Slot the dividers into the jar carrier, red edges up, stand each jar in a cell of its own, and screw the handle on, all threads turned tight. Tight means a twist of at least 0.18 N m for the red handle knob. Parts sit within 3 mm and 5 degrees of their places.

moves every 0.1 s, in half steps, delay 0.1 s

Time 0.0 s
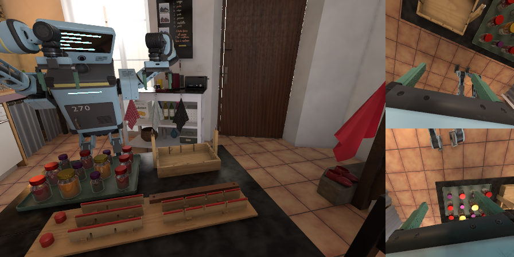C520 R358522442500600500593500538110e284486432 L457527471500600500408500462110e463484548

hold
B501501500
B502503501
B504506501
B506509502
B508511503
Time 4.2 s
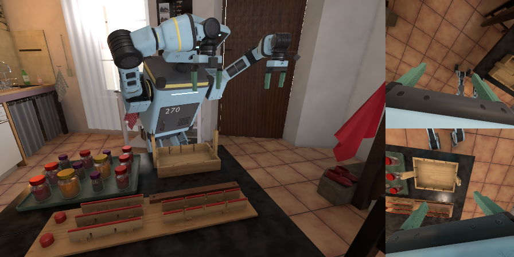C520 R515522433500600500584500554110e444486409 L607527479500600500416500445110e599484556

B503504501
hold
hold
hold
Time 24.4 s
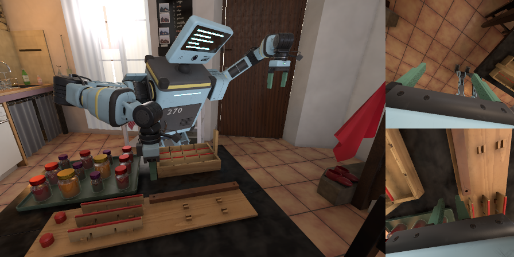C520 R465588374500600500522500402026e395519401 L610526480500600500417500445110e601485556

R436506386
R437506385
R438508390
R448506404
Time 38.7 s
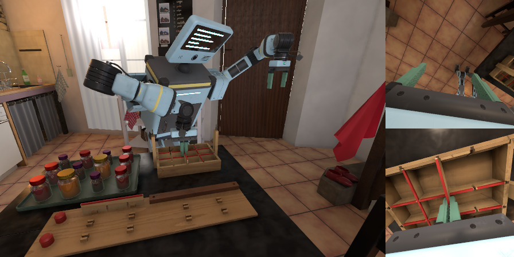C520 R489597428500600500402500478003e427508397 L610527480500600500417500445110e601485556

R500522500e512510499
R500514500e506512498
R500508500
hold
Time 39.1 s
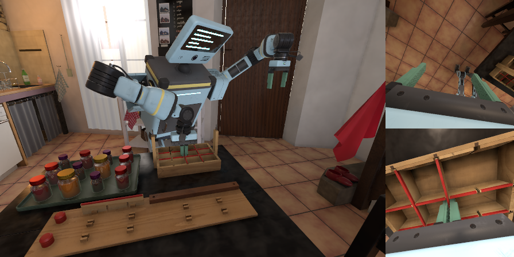C520 R489600428500600501402500478003e429510396 L610526480500600500417500445110e601485556

hold
R500500500500500500500
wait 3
R500500500500500500511
hold
hold
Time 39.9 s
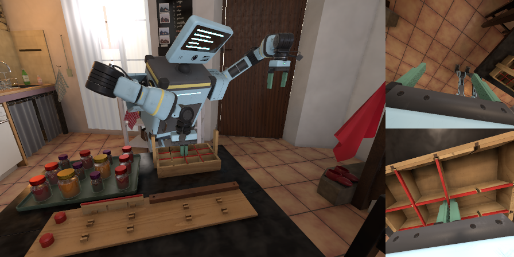C520 R489600428500600501402500478004e428510396 L610527480500600500417500445110e601485556

hold
R500492500
R500474500498500501500
R494454495498498501500
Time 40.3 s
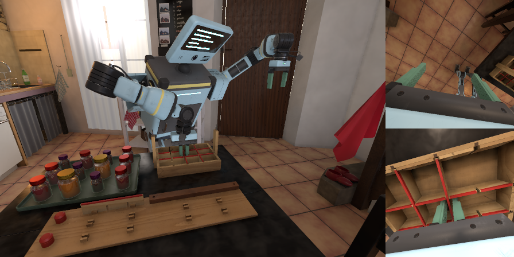C520 R489600428500600501402500478014e428510396 L610527480500600500417500445110e601485556

R484432480500492500500e446486506
R467432460500478500512e417496506
R444462434500454500500
R429492415501438502500
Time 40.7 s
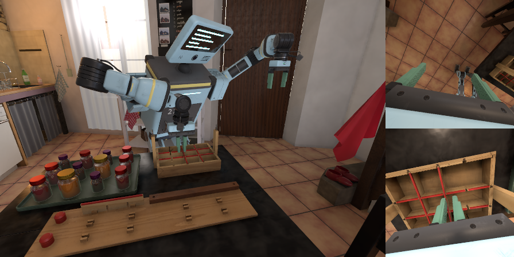C520 R486587423500600500404500471021e418507398 L610527480500600500417500445110e601485556

R425506409501436502500e398548517
R425508406501436502500e406550522
R426508408501438502500e425534525
R430508405500438500500
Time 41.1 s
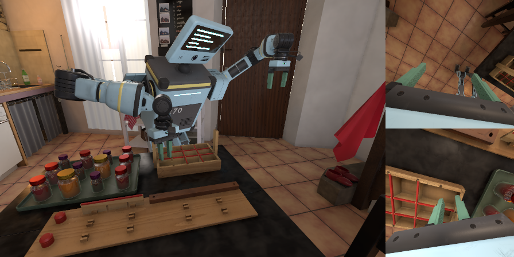C520 R470587404500600500428500430026e395515402 L610527480500600500417500445110e601485556

R433508403500438500500
R436508401500438500500
R441508400500438500500
R441508400498438501500e492502506
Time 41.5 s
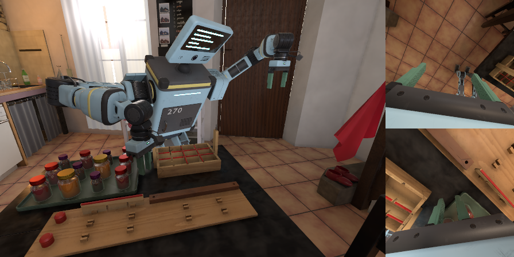C520 R456588382501600501467501406026e384521406 L610527480500600500417500445110e601485556

R442508402498440501500
R449504412500446500500
R460504435500458500500
R476502458498474501500
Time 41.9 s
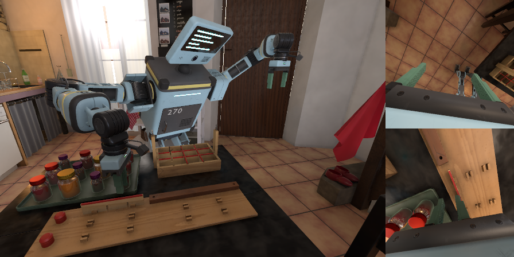C520 R444590361500600501510501400026e383522407 L610526480500600500417500445110e601485556

R492500481498488501500
hold
hold
hold
